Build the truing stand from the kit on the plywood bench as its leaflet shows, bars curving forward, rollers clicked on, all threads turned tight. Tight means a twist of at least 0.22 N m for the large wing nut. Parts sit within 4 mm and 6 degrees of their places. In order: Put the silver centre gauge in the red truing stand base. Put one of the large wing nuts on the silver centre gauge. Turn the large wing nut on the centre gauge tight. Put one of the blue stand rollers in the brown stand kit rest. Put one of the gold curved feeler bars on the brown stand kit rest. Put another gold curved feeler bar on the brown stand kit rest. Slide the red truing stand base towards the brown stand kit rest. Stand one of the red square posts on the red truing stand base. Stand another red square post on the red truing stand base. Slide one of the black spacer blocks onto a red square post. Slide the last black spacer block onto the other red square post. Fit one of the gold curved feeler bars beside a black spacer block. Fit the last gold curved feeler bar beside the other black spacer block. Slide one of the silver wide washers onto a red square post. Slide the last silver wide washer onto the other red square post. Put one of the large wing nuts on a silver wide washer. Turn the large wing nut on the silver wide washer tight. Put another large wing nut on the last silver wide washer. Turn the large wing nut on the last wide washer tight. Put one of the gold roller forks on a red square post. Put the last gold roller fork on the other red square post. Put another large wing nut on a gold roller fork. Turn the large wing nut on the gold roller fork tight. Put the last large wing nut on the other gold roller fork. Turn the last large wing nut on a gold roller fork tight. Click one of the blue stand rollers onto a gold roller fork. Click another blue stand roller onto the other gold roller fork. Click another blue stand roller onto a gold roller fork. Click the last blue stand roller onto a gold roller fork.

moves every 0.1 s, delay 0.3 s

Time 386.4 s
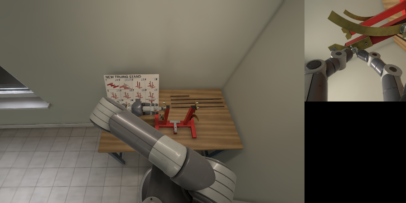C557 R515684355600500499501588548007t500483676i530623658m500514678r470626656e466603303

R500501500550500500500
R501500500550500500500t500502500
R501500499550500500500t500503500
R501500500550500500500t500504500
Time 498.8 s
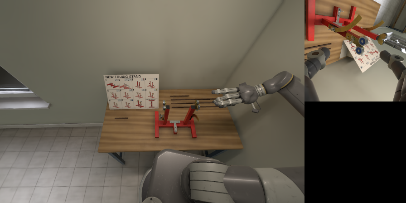C557 R599659349423564501437425478100t500437676i530616664m500561678r470623659e642599251

Ri500505496
Ri500504496
hold
Ri500503497
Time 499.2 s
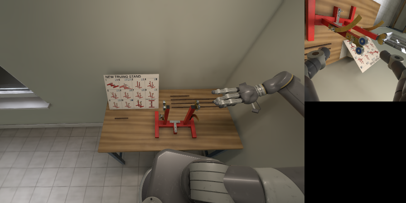C557 R599659349423564501437425478100t500437676i530621661m500561678r470623659e642599251

Ri500503497
hold
hold
hold
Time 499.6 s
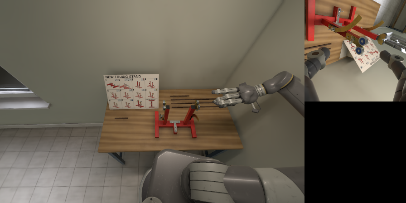C557 R599659349423564501437425478100t500437676i530621660m500561678r470623659e642599251

Ri500503497
hold
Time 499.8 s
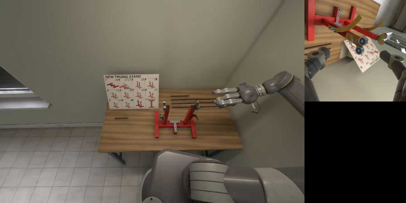C557 R599659349423564501437425478100t500437676i530621660m500561678r470623659e642599251

hold
Ri500503497
hold
Ri500503497
Ri500506495
hold
Ri500505496
Ri500503497
done
